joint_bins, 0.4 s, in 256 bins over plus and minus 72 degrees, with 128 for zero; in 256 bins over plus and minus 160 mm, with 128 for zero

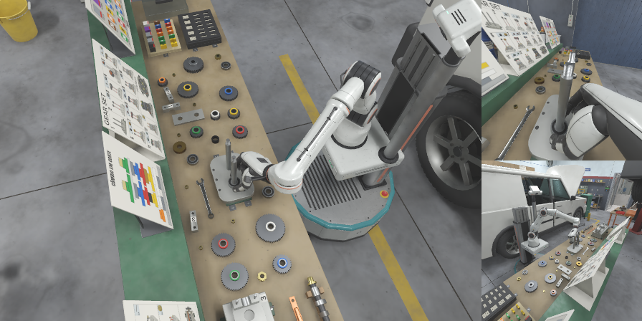R joints -35 22 86 -76 99 120, 657 186 875, 47 -4 -88, -8 -100 0, 23, tips 22 37 176, 21 98 178, 9 64 89, -15 61 79, -31 60 72. Torso joints 286. Base. Camera 825 801 2060, -15 -50 -85, -96 28 1

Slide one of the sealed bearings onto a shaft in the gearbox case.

128 128 128 128 127 129 51 127 113 131 126 143 131 128 128 128 128 128 128 128 128 128 128 128 128 128
